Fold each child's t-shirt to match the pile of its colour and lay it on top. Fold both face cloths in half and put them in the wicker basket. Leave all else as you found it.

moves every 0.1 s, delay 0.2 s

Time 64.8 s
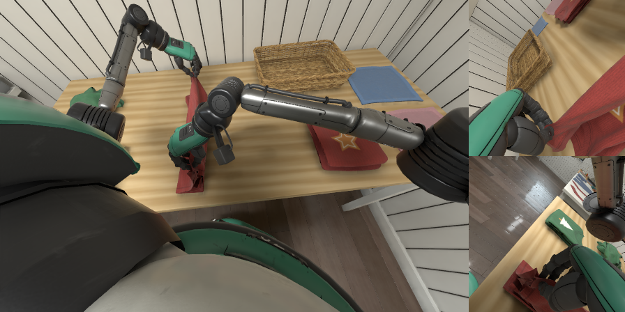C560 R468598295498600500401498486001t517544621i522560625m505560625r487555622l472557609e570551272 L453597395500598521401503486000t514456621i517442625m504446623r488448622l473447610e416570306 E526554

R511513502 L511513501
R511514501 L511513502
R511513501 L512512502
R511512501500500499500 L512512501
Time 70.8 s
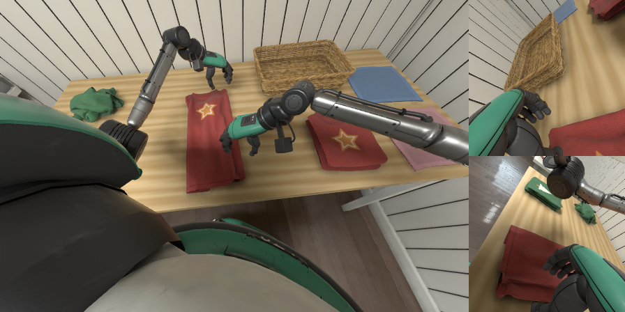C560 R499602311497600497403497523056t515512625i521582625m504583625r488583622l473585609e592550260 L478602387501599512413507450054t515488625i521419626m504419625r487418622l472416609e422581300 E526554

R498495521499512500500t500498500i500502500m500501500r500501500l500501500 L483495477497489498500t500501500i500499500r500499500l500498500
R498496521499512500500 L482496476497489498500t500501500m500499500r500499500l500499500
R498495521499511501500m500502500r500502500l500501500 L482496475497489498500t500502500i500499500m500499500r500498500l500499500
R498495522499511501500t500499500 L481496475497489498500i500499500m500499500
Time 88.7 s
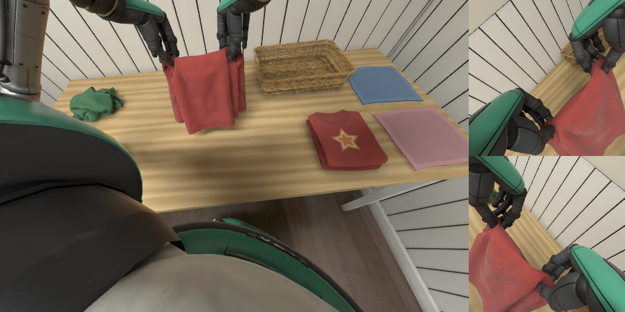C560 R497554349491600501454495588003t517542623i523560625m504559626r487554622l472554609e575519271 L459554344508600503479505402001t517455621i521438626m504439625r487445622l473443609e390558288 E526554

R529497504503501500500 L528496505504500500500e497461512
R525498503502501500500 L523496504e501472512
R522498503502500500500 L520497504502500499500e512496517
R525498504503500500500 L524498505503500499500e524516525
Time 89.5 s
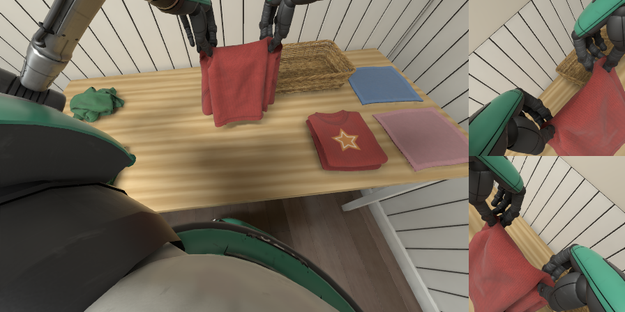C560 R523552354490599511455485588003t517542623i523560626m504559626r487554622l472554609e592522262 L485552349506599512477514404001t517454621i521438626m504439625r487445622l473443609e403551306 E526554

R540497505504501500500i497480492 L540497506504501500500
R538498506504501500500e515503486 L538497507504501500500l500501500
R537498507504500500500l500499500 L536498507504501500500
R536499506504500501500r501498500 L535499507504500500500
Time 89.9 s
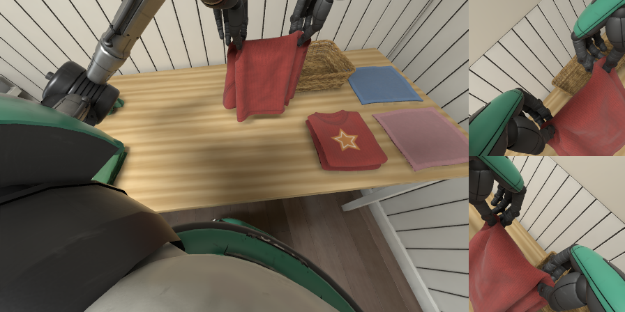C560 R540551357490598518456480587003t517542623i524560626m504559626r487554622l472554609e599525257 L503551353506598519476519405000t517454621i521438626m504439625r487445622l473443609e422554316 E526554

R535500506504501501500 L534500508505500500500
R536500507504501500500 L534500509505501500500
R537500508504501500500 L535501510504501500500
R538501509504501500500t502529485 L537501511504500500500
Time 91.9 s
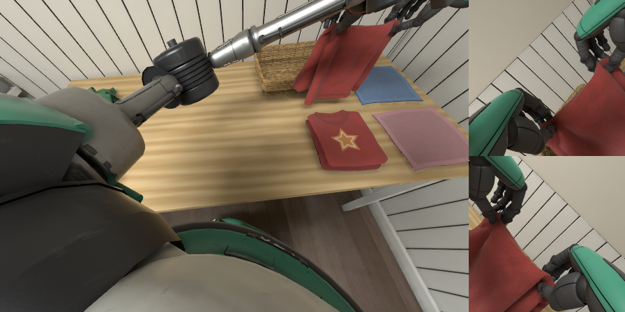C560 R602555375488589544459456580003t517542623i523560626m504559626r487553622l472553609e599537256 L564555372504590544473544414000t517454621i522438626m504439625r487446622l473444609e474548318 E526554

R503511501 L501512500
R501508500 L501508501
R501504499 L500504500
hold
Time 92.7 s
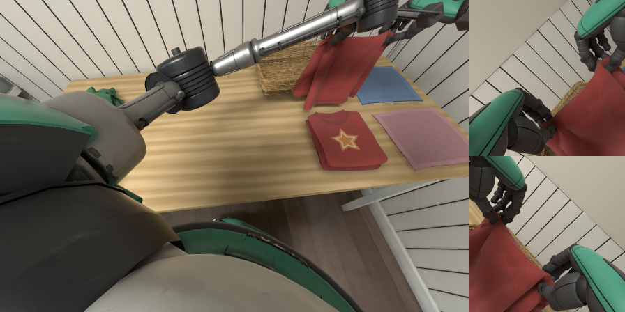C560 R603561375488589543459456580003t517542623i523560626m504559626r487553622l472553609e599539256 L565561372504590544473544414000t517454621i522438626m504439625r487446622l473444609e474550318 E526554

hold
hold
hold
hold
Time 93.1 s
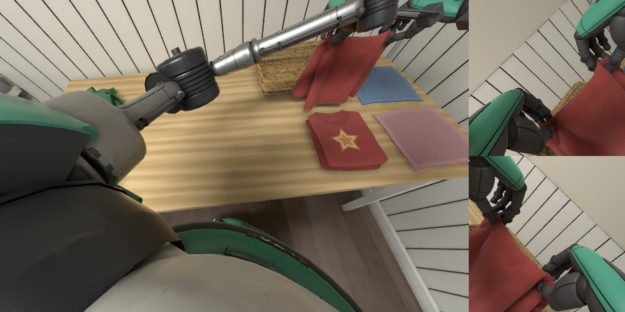C560 R603561375488589543459456580003t517542623i523560626m504559626r487553622l472553609e599539257 L565561372504590544473544414000t517454621i522438626m504439625r487446622l473444609e474550318 E526554

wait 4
R500504499 L500503499
R500508498 L500508498
R501512497 L500512497
R501514496 L500514496
R500514495 L500514495
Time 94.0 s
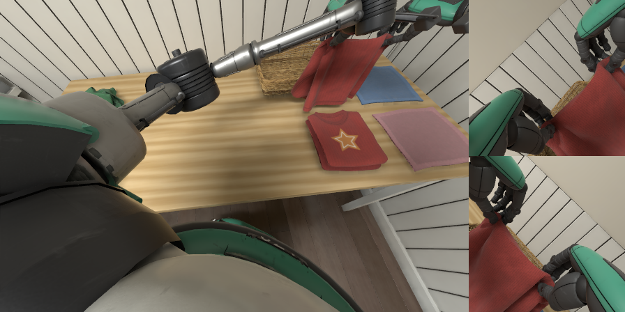C560 R603563375488589543459456580003t517542623i523560626m504559626r487553622l472553609e599541256 L565563372504590544473544414000t517454621i522438626m504439625r487446622l473444609e473552317 E526554

R500511494 L500512495
R501509493 L500509494e497502500
R501507492 L501507492
R501506489499500500500 L501506489
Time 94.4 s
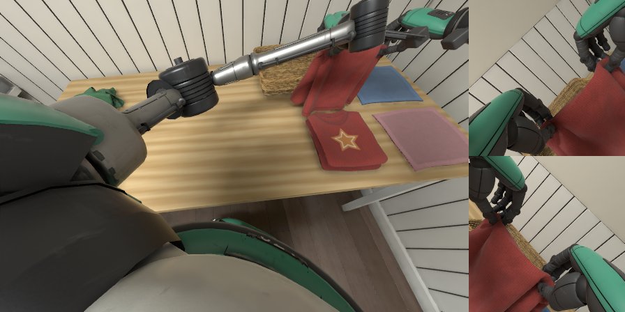C560 R603569373488589543459456580003t517542623i523560626m504559626r487553622l472553609e601545252 L565569370504590544473544414000t517454621i522438626m504439625r487446622l473444609e472554317 E526554

R502505487 L501505486
R502504485 L501505485499500500500
R501505483e513502482 L501505484
R501505483 L501505483
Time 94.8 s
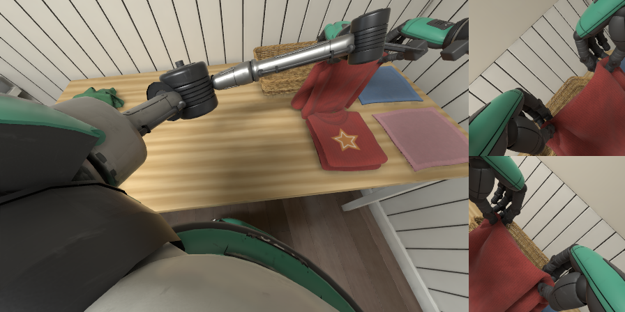C560 R604572368488590543459456580003t517542623i523560626m504559626r487553622l472553609e606547247 L566572365504590544473544414000t517454621i522438626m504439625r487446622l473444609e472556316 E526554

R502506484499500500500 L501506483
R502508484 L502508483499500500500
R501508483499500500500 L502510483498500500500
R502509482499500500500 L502511483
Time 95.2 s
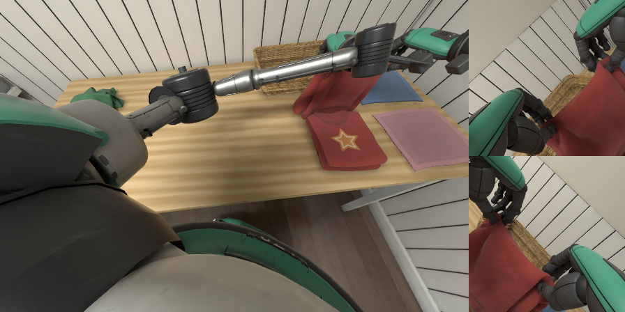C560 R604575361488590542459457581003t517542623i523560626m504559626r487553622l472553609e610548239 L566575358504590543473543414000t517454621i522438626m504439625r487446622l473444609e473559315 E526554

R502512482498500500500 L501512483499500500500
R502512482 L501512482498500500500
R502513481499500500500 L501513481
R502513481498500500500 L501514480499500500500
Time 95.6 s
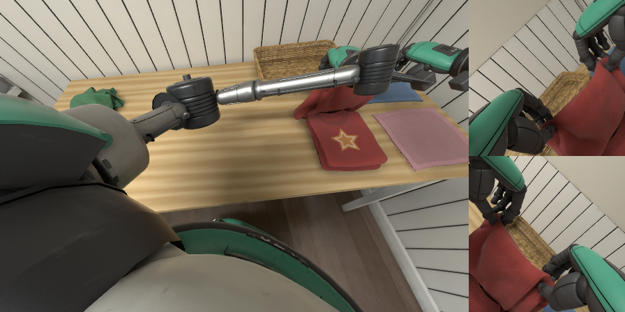C560 R605580353489591540459459582003t517542623i523560626m504559626r487553622l472553609e613550231 L567580350505591541473541413000t517454621i522438626m504439625r487446622l473444609e474562313 E526554

R501514481 L502514481499500500500e501506497
R501514481 L502514482498500500500e502505497
R502514481499500500500 L501513482
R502513482498500500500 L501513481499500500500
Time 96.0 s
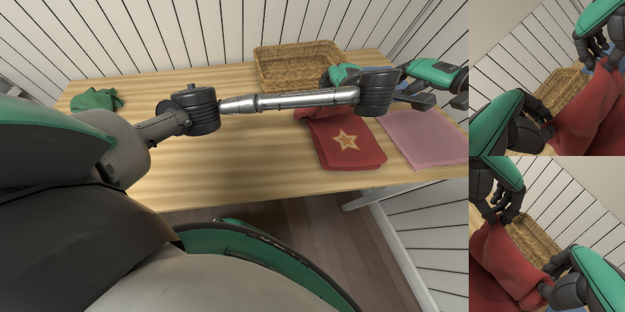C560 R606586345489592538459461582003t517542623i523560626m504559626r487553622l472553609e616552223 L568586342505592540473539412000t517454621i522438626m504439625r487446622l473444609e475565311 E526554

R502513482498500500500e504497486 L501514481498500500500
R501514481498500500500 L501514482
R501513482 L501514482499500500500
R501514482498500500500 L501515481499500500500
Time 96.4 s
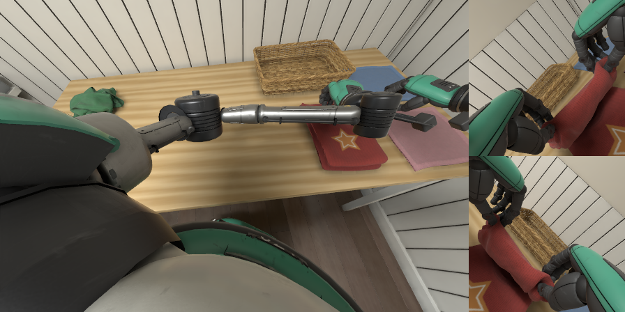C560 R607592337489592536459462583003t517542623i523560626m504559626r487553622l472553609e618551216 L569592334505593537473537411000t517454621i522438626m504439625r487446622l473444609e476569309 E526554

R502514482 L501514482498500500500
R502513482 L501513482
R502513482498500500500 L501512482499500500500
R501511483 L501511483499500500500
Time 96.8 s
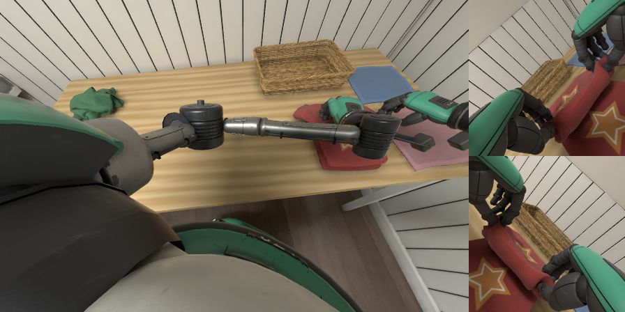C560 R607599329489593535459464584003t517542623i523560626m504559626r487553622l472553609e618552210 L569598326505593535473535410000t517454621i522438626m504439625r487446622l473444609e477573305 E526554

R501510484498500500500 L501511484498500500500
R502509484 L501509484e503503495
R502508484 L501508484e504502495
R502507483 L501507484e504503494
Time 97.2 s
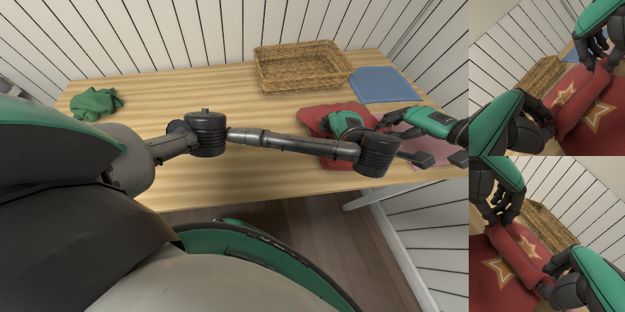C560 R608603322489594532459466585003t517542623i523560626m504559626r487553622l472553609e619552204 L570603318505594533473534410000t517454621i522438626m504439625r487446622l473444609e478575303 E526554

R501507484499500500500 L501508484499500500500e504505494
R501506485 L502506485
R502506486 L501506486499500500500
R501504488499499500500 L501505488e503500497
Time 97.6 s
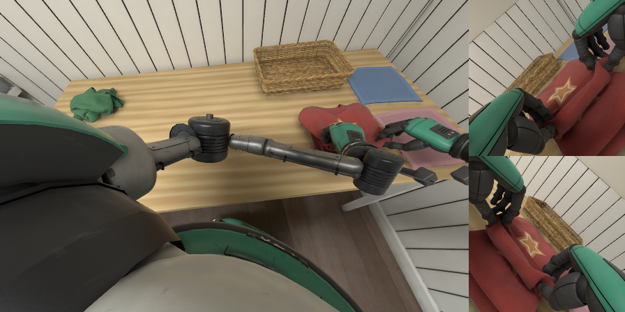C560 R608607315489594532459467585003t517542623i523560626m504559626r487553622l472553609e619550199 L571607312505594533473533409000t517454621i522438626m504439625r487446622l473444609e480577300 E526554

R501504490 L501504490e503497500
R501502495
hold
hold
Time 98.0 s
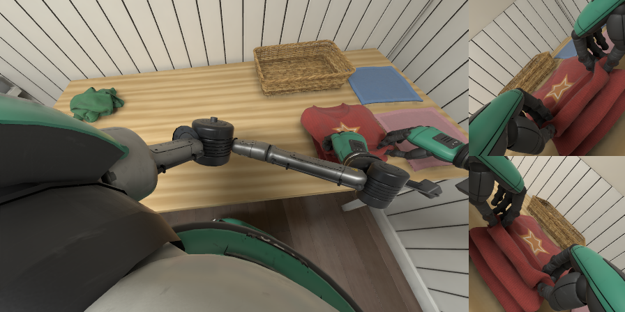C560 R609609310489594531459467585003t517542623i523560626m504558626r487553622l472553609e619550196 L571609307506594532473533409000t517454621i522438626m504439625r487446622l473444609e482576299 E526554

hold
R501500498 L500500498
R502500496 L501500496e503495502
R502500495 L502500495e505493503
R502500495 L502499495t501479489i498520492e504494503
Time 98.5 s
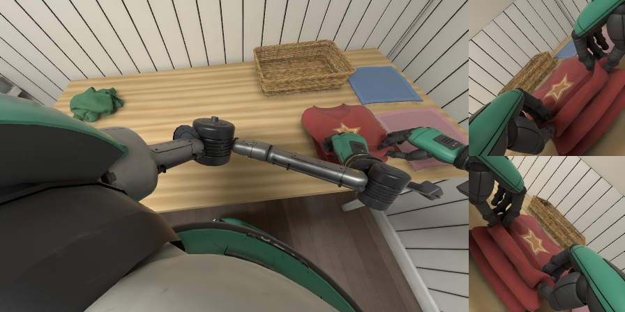C560 R609609310489594531458467585003t517542623i523560626m504559626r487553622l472553609e619549195 L572609306505595532473532409000t517454621i522438626m504439625r487446622l473444609e482576300 E526554

R501501496t501521490i498483494m500490496r500500499l500501500 L501500496t500486493i499516494m500507497e503497501
R501500497t499505498i498492498m500496498r500504499l500505500 L500499497t500488495i499515495m500506498
R501500497t498493501i498499499m500502499r500507499l500507500 L500500497t500494497i500512496m500505498r500498500l500498500
R501500497t498493501i499498499m501501499l500506500 L500500497t499505501i500506498m501502499r500495500l500495500
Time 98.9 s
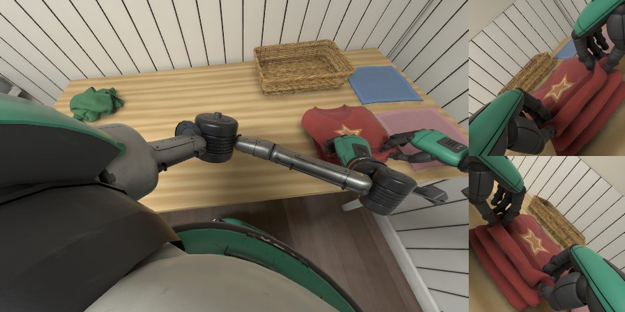C560 R610609308489594531458467585003t517542623i522560626m503558626r487553622l472554609e619548194 L572608305505594532473533409001t517454621i521438626m504439625r487446622l473444609e484574300 E526554

R501500497t498489501i499504499m501506499r500508500l500507500 L500499497t498514503i500499499m501497500r500492499l499491500
R500499498t498493500i500501499m500502499r500503500l500504500 Li500499500m500499500r500494500l500494500
R500499498t499490500i500507499m500507499r500507500l500508500 L500500498t498516502i500493500m500493500r500492500l500492500
Rt500498500i500504500m500502500r500503500l500504500 L500500498t500506500i500497500m500498500r500497500l500497500
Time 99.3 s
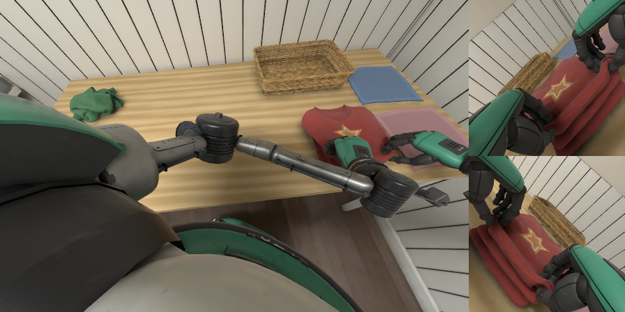C560 R610609307489594531458467585016t515531624i521562625m504562625r487562621l472563609e619548193 L572608303505595532473532409010t516464623i521439625m504438625r487440621l472437609e484574300 E526554

R500500498t500495500i500507500m500506500r500507500l500508500 L500499498t500507500i500493500m500493500r500493500l500493500
Rt500498500i500503501l500504500 Lt500501500i500498500m500498500r500497500l500498500
R500499498t500494500i500506500m500507500r500507500l500507500 L500499498t500506500i500493500m500493500r500493500l500493500
Rt500498500i500502500m500503500r500503500l500503500 Lt500502500i500498500m500498500r500498500l500497500
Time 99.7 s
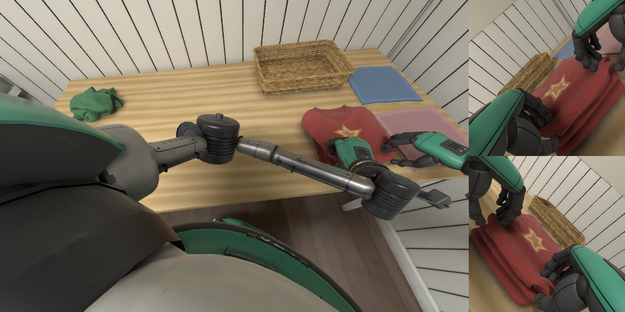C560 R610609306489594531459467585028t515525624i521568625m504567625r487568621l472570609e619548192 L572608303505595532473532409026t515474624i521433625m504433625r487433622l472430609e484574299 E526554

R500499498t500494500i500506500m500506500r500506500l500506500 L501499498t500507500i500493500m500493500r500493500l500493500
Rt500497500i500503500m500502500r500502500l500502500 Lt500502500i500498500m500498500r500498500l500498500
R500499498t501493500i500507500m500507500r500507500l500507500 L500499498t500507500i500493500m500493500r500493500l500493500
R500498498t501498500i500502500m500502500r500502500l500502500 L500499498t500502500i500498500m500498500r500498500l500498500
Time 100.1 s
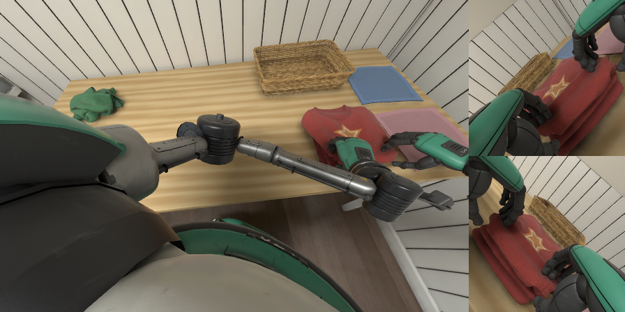C560 R610608305489594531458467585039t514520624i521573625m504574625r487574621l472576609e619547192 L573608302505595532473532409037t515479624i521427625m504427625r487427622l472424609e485574299 E526554

R500496498t500495500i500505500m500505500r500505500l500505500 L500497497t500506500i500494500m500494500r500494500l500494500
R500493497t500498500i500502500m500502500r500502500l500502500 L500493497t501502500i500499500m500498500r500498500l500499500
R501488497t500496500i500504500m500503500r500504500l500503500 L500488497t501505500i500496500m500496500r500496500l500496500
R501485498i500502500 L499485497t500502500i500498500m500499500r500498500l500498500
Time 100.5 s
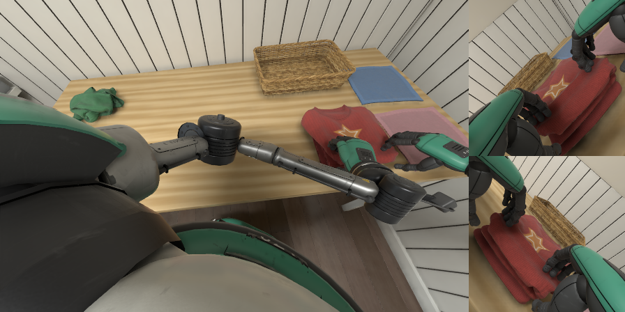C560 R610607304489594531458467585048t515515624i521578625m504579625r487579621l472581610e618546191 L573607301505595532473532409047t514484624i521422625m504422625r487421622l472419609e485574299 E526554

R501483498t500497500i500502500m500502500l500502500 L499483497t500503500i500497500m500497500r500497500l500497500
R502482498i500502500m500502500r500502500l500502500 L499482497t500502500e504488506
R502483498t500498500m500502500l500502500 L499483498t500503500i500498500m500497500r500498500l500498500e504485508
R502486499 L498486499499500500500t500502500e503487508
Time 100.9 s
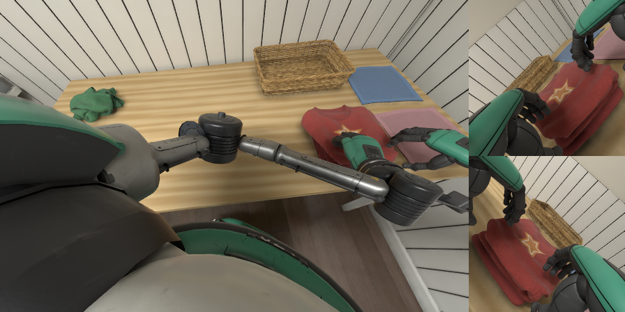C560 R611601303489594531459467585054t515512624i521581625m504581625r487582621l472584610e619543189 L572601300505595532473532409053t515487624i521419625m504419625r487418622l472416609e486571300 E526554

R503489502498500499500 L495489501497501500500m500499500e498490509
R505490505496499498500t500499500i500501500m500501500 L492490504496502501500i500499500r500499500e493491511
R507490508495499498500 L488490506495503502500
R510491510494499498500 L484491509495503502500
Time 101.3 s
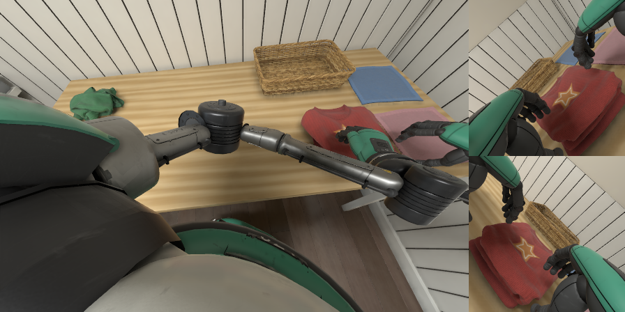C560 R612595303490595529458470586057t515511624i521582625m504583625r487583621l472585610e619542189 L571595300506595530472530409057t515489624i521418625m504417625r487417622l472415609e485566304 E526554

R512492513494499498500 L479492511495503501500
R514492515495500498500r500501500l501501500 L476492513494503501500t500501500i500499500m500499500r500499500l500499500
R515493517495500498500 L474493514494503502500
R516493518495499498500 L472493515495503502500e470497514
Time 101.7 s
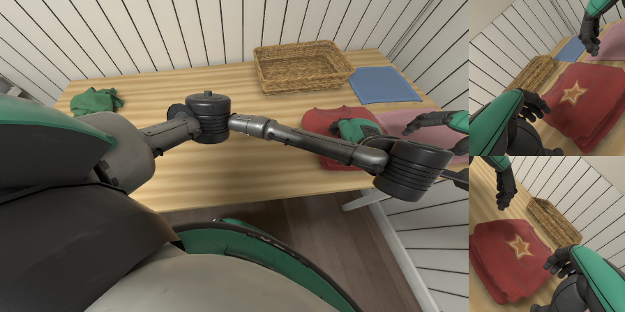C560 R617592308492598520456478587058t515510624i521583625m504583625r487583621l472585610e620545197 L563592303505597522467522408057t515489624i521417625m504417625r487416622l472414609e476567310 E526554

R517494518495499498500 L471494515495503502500
R517494518495499498500t500499500i500501500m500501500 L471493516495503502500
R516495518495499498500e498498530 L472494516494503502500
R516495517495499498500 L473495515494503501500
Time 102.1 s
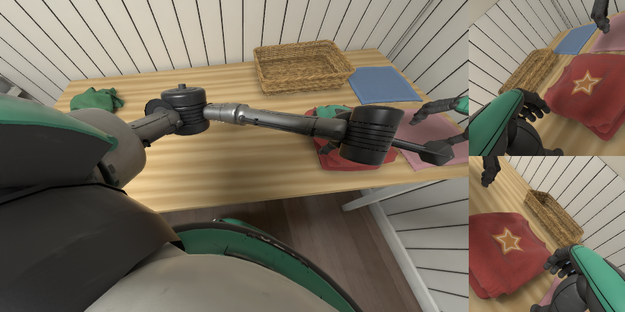C560 R625589315495599513455486588058t515510624i521583625m504583625r487584621l473586610e619547210 L551589309503599514462514408059t515490624i521416625m504416625r487416622l472413609e462566315 E526554

R515495516495499498500 L475495513495503501500
R513496514495500497500r500501500l500501500 L477495512495503502500t500501500i500499500r500499500e473494504
R511497512496500497500 L481496510495503502500
R508497509496499498500 L486497508495502502500
